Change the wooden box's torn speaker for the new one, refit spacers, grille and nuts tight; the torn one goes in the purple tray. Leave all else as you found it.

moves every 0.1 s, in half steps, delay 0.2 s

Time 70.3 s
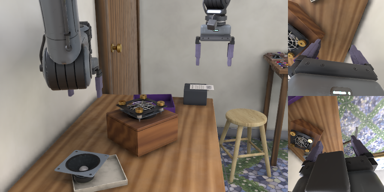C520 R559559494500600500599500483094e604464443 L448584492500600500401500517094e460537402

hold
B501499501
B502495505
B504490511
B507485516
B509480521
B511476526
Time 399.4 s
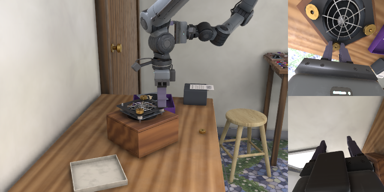C520 R514542583400500493500600500070e629528646 L514593488501600500522500598024e535486429

L498500502500608500500
L500500500500608500500
L498500500500610500500
L498500500500608500500e489478513
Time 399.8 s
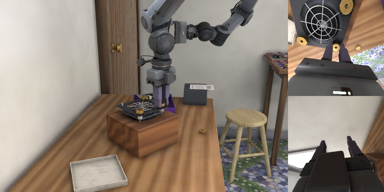C520 R514542583400500493500600500070e629528646 L514593488500600500587500550023e533482430

L498500500500608500500
L498500500500608500500
L498500500500608500500
L498500500500604500512
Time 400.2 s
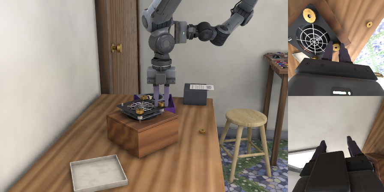C520 R514542584400500493500600500070e629528646 L514593488500600500595500469023e531477433

L498500500500580500500e491478513
L498500500500554500500
L498500500500528500500
hold
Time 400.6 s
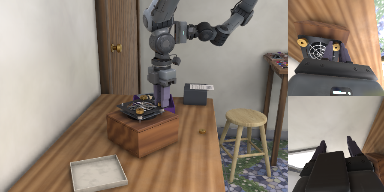C520 R514542583400500493500600500070e629528646 L514593488500600500554500416023e529473436

hold
hold
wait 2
L500500500500474500500
L500500500500446500500
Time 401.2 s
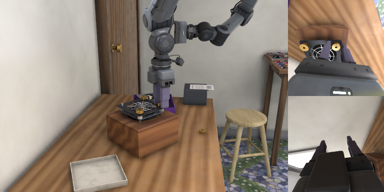C520 R514542583400500493500600500070e629528646 L514593488500600500547500412035e529473436

L500502498500422500500
L500500500500402500500
L500500500500394500500
L500500500500392500500
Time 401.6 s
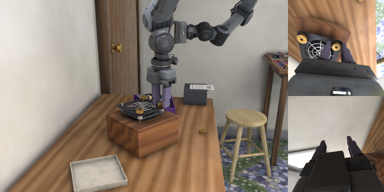C520 R514542583400500493500600500070e629528646 L514593488500600500582500443035e531477433

L500500500500392500500
L500500500500392500500e507514492
L500500500500392500500
L500500500500392500500
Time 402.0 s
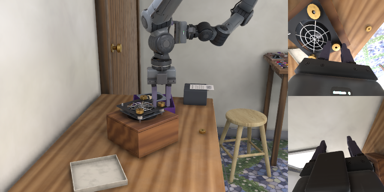C520 R514542583400500493500600500070e629528646 L514593488500600500597500522035e533481431

L500502500500392500500
L500500500498392500500
L500500500498392500500e504512498
L500500500500396500465
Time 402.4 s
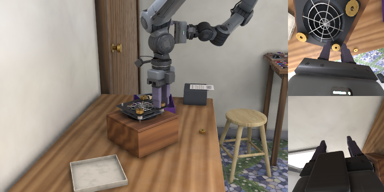C520 R514542583400500493500600500070e629528646 L514593488500600500549500587035e535485429

L500500500500412500500
L502502500500436500500
L500500500500466500500
L500500500500492500500
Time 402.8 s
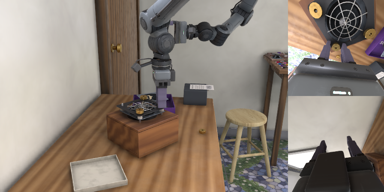C520 R514542583400500493500600500070e629528646 L514593488500600500479500598031e536488428

L500500500500524500500
L500500500500552500500
L500500500500578500500
L500500500500598500500e492482505
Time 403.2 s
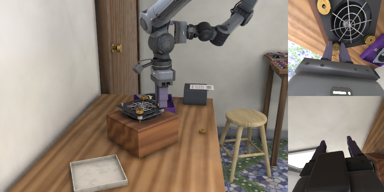C520 R514542584400500493500600500070e629528646 L514593488500600500483500599025e536487428

L500500500500606500500
L500500500500608500500
L500500500500608500500
L500500500500608500500e492478505
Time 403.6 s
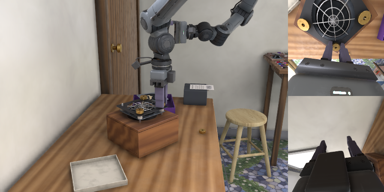C520 R514542583400500493500600500070e629528646 L514593488500600500555500584025e534484430

L500500500500608500500
L500500498500608500500
L500500498500608500500
L500500498500608500500e491478509
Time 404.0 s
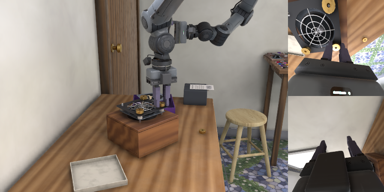C520 R514542583400500493500600500070e629528646 L514593488500600500599500516025e532480432

L500500498500610500500
L500500498500606500510
L498500498500588500500
L500500500500566500500
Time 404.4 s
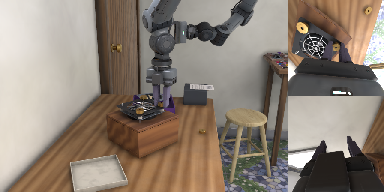C520 R514542584400500493500600500070e629528646 L514593488500600500579500439025e531476434

L502500502500538500500
hold
hold
hold
